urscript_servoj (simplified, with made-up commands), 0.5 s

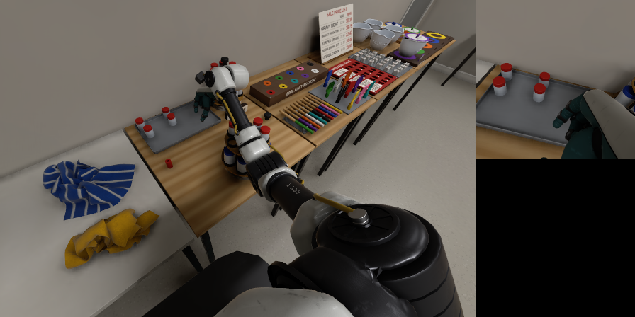R joints 46 20 77 36 -81 12, 652 -304 151, 4 41 -91, 100 -10 0, 28, tips 15 17 125, 15 76 126, 7 44 74, -10 40 66, -22 39 60. Torso joints 316. Base. Head -37 48. Camera 83 -51 630, 49 -39 -78, -59 -80 3
servoj([0.8003, 0.3423, 1.3426, 0.6211, -1.4147, 0.2156])
rq_move(182)
set_thumb([0.015, 0.017, 0.125])
set_index([0.015, 0.076, 0.126])
set_middle([0.007, 0.044, 0.074])
set_ring([-0.010, 0.040, 0.066])
set_little([-0.022, 0.039, 0.060])
set_torso([0.316])
set_base([0.000, 0.000, 0.0000])
set_head([-0.6372, 0.8409])

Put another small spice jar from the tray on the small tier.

servoj([0.9296, 0.0592, 0.9277, 0.0993, -1.0486, 0.5425])
rq_move(183)
set_thumb([0.015, 0.018, 0.125])
set_middle([0.007, 0.044, 0.073])
set_little([-0.021, 0.039, 0.059])
